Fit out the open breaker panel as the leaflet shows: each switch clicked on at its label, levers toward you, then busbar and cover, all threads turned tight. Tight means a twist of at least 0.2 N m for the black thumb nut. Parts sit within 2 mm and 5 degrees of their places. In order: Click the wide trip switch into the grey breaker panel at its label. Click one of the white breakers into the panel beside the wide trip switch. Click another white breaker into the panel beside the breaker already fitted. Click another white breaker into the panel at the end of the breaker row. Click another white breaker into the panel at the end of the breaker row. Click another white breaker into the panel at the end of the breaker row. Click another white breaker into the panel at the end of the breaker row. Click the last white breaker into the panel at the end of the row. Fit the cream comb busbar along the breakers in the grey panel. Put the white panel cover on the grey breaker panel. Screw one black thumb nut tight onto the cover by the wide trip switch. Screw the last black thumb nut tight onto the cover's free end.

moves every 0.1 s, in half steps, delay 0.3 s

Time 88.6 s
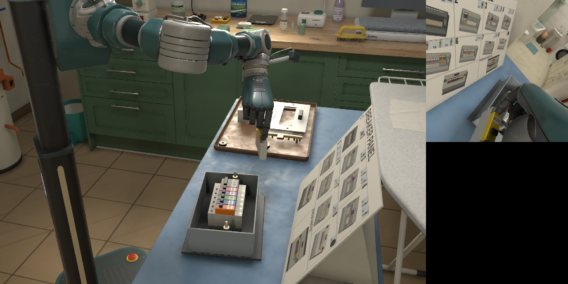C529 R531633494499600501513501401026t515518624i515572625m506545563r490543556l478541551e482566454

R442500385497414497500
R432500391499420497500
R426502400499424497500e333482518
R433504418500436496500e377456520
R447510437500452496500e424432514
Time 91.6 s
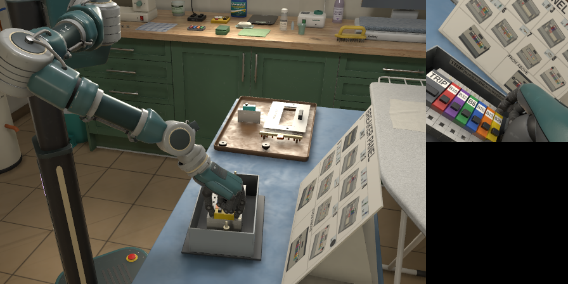C529 R507658444500600501599500486026t514518624i515572625m506545563r490543556l478541551e414566438

Rt502517497i502486497
Rt501508499i501494499
R497520503t500500501i500501500
R497514503t500499500
R497506503500500500500t500498500i500503500
R498488505t500498500i500503501
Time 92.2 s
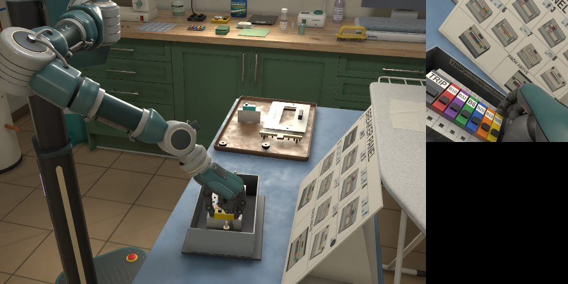C529 R507658444499600501599501486027t514517624i515571624m506545563r490543556l478541551e414566438

R499464508t500497500i500506501e488482503
R505446524t501491500i501512501m500499505r500498504l500500503
R509442543i500512501m500498507r500499503l500499503
R520456574i500510501m500498508r500498507l501498506
R527472597m500500506r500499504l500499504
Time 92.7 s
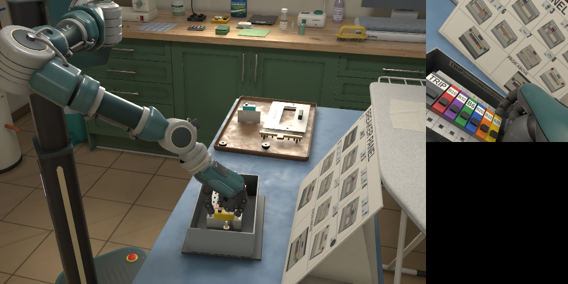C529 R507655445499600501599501486032t514514624i514575625m506545563r490543556l478541551e413564438

R533488617m500501504r500500504l500500503
R534496626t500500501r500500502l500500502
R533498633r500500502e586546492
R531498634m500500501e602538497
R527500632r500500502l501500501e618524504
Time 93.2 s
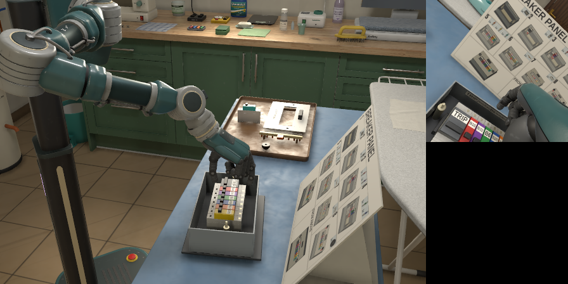C529 R512646463499600501599501486046t515505624i515588626m506543573r490541563l478540557e416567437

R525500631r500499501e639506517
R523500632r500499501e650496531
R523498632500502500500e664480550
R520500633
R517502634499502502500
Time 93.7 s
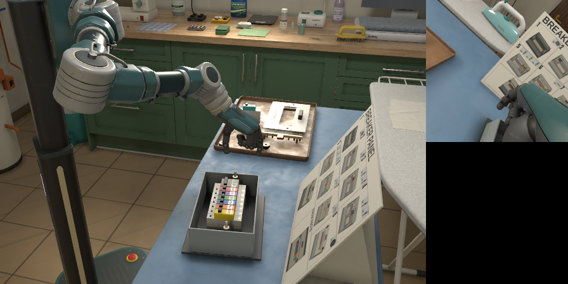C529 R520646496500600501599501485046t515505625i515588626m506544574r490541565l479540559e445574438

R515500634
R514500633500502500500
R511500634
R511500634
R511498634
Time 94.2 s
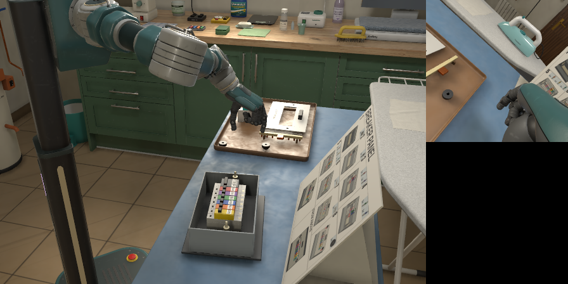C529 R526646527499600501599501484046t515505625i515588626m506544574r490540566l479540559e486569457

R509498633498500499500
R509500633
R509500633501502498500e536504632
R506504625e523504622
R505508612
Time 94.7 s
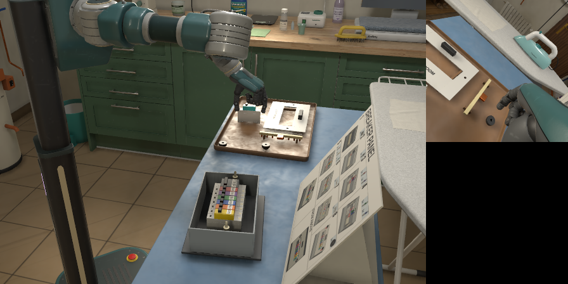C529 R530646564499600500599501483046t515505625i515588626m506544574r490540566l479540559e509568491

R501518586
R503524558
R500524530
R499518513
R497512503
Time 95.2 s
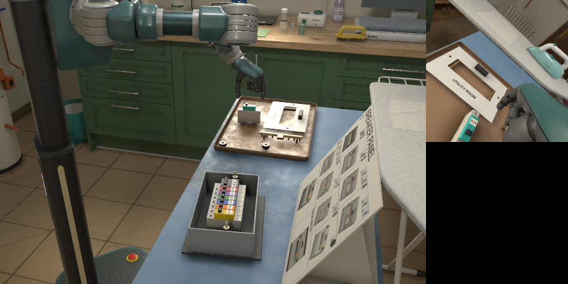C529 R532648594500600500598500482046t515505625i515588626m506544574r490540566l479540559e515571521

hold
hold
hold
R497506501t500502500i500498500
R496514498498498499500t500503500i500497500
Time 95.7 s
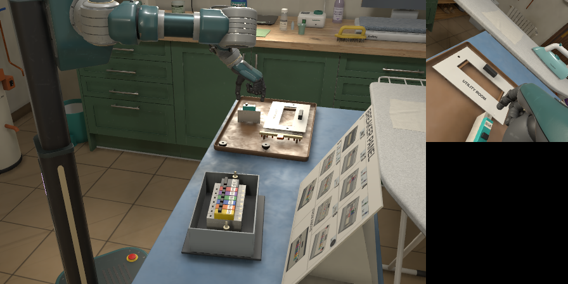C529 R533652598500600501598500482046t515505625i515588626m506544574r490540566l479540559e515573525

R495526498
R496532500t500503500i500497500
R496530500i500497500
R497520501t500503500i500497500
R497510501i500496500
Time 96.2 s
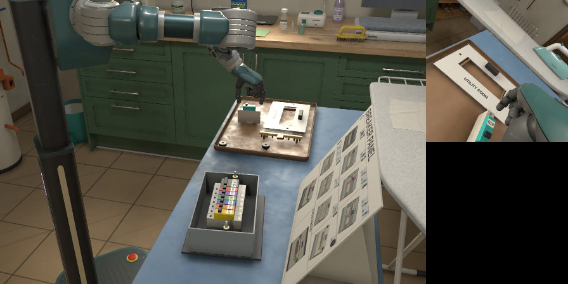C529 R532656598500600500599500483042t515508625i515585626m506544574r490540566l479540559e515575526

Rt500503500i500496500
Rt500503500i500496500
Rt500503500i500495500
Rt500503500i500494500
Rt500504500i500494500
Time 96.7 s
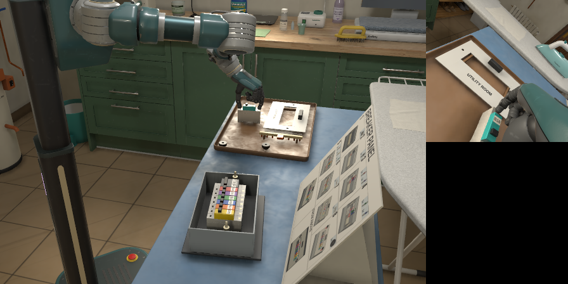C529 R532660598500600500599500483036t515511625i515581626m506544574r490540566l479540559e514578527

Rt500504500i500493500
Rt500504500i500493500
Rt500502499i500495499
Rt501509499i502490498m500500498r500500499l500500499
Rt501517497i502485496m500500497r500500497l500500497
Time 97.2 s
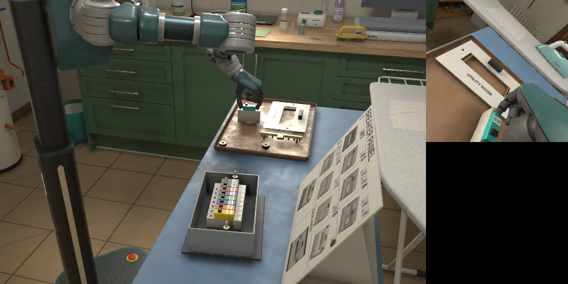C529 R532660598500600500599500483028t515515625i515574626m506544574r490540566l479540559e514578527

Rt501519497i502483496m500500497
Rt501520496i502482495m500500497r500500497
Rm500500497r500500497l501501498
Rm500500497l501501498
R498488499m500500497r500500497l501501498
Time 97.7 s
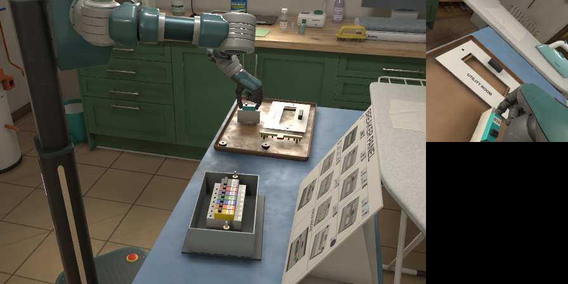C529 R532660598500600500599500483026t515516624i515571626m506544571r490540563l479540557e514578527

R498474499m500500497r500500497l500500498
R497450501
R496432500m500500497r500501498l500500498
R497412497
R498408490
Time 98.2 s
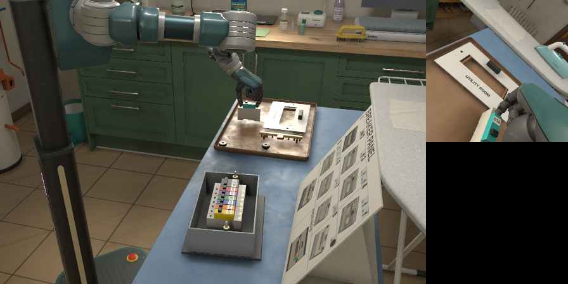C529 R532657597500600500599500483026t515517624i515571625m506544566r490540559l479541553e515576526

R498418469t502518497m500501498r499501499l500501499
R498438445
R502460411500498500500
R503478390r500501499
R501490374499498502500
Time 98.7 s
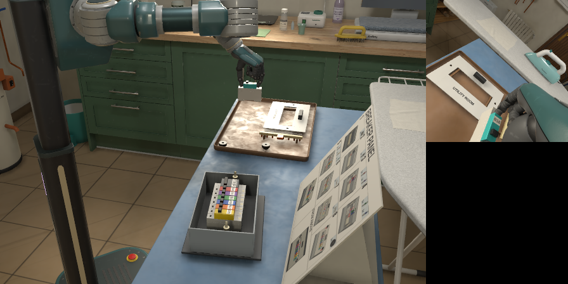C529 R532638595500600500599500483026t515517624i515571625m506544564r490541557l479541552e515566520

R497492372498498499500
R496494371498496499500
R494496370
R492496370500498500500
R490498369500498500500
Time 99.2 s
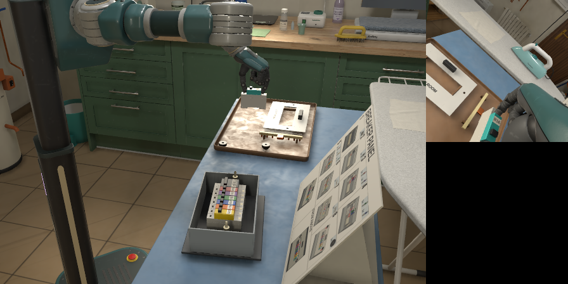C529 R533632563500600500599499485027t515516624i515571625m506545563r490542556l478542551e509562490

R489498371
R487498372500498500500
R484498373500498500500
R480500371e349538420
R479500370498498499500e345540436
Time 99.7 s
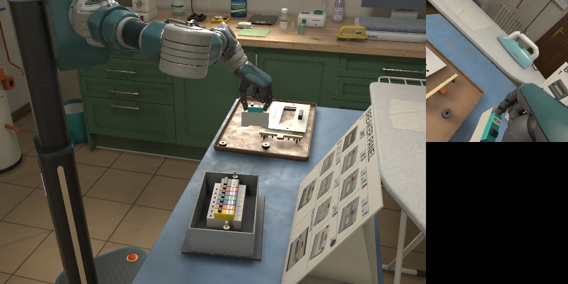C529 R531632530500600500599500487027t515516624i515571625m506545563r490542556l478542551e486567457

R476502371e347536455
R474500371e354524470
R469502373e362518485
R466502374500500500500e369510495
R461502376e385496504
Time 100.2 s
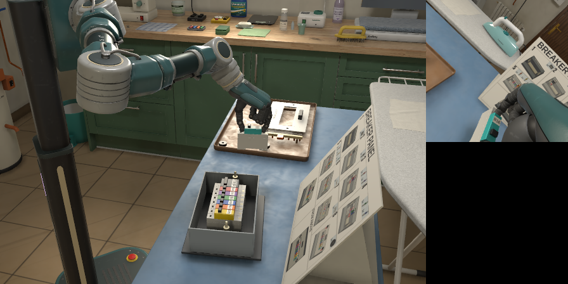C529 R526632496500600500599500489027t515516624i515571625m506545563r490542556l478542551e449576439

R458502377500502500500e396490509
R456502378
R451504382500504500500e429444512
R450506390498504499500
R458508412498504499500e478400510
